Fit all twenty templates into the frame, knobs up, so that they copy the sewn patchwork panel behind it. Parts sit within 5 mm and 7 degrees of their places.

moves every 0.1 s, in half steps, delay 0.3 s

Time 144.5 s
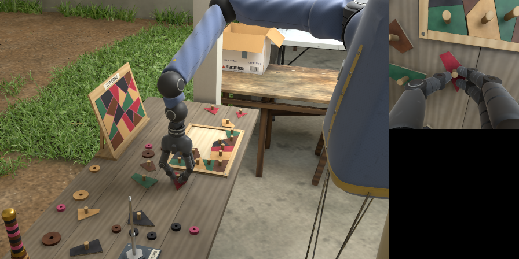C528 R483730591499600500598501478009t500483677i515515678m485515678e529596676

R503488499t500503499
R503478499e503486503
R503464499i500497499e504474506
R504454502500502500500
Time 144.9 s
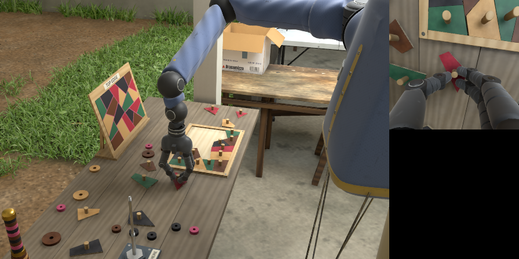C528 R483730591499600500598501478008t500484677i515514679m485514678e529595676

R511452515500504500500
R521456533500506500500
R534470559501510498500
R544484581501516498500
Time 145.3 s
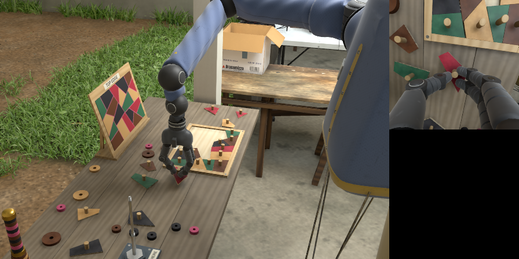C528 R484722592499600500597501477007t500484676i515515679m485514678e530591677

R555494598500518500500e598496571
R560496607500520500500e612494575
R561496608500520500500e615496567
R559496609500520500500e618500560
